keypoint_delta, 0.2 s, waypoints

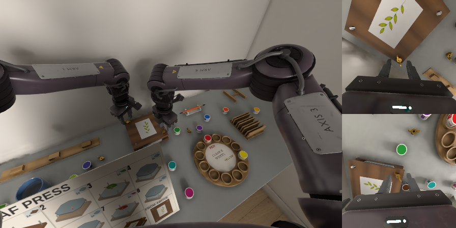R -27 505 373, 0 100 0, 70 0 -72, 42. L -228 511 433, -10 99 5, -51 0 -86, 42. Base. Camera 601, 0 74 68, 100 0 0

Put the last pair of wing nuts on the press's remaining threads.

R558477519539500507461500492 L500485500501500500501500499 B500500500
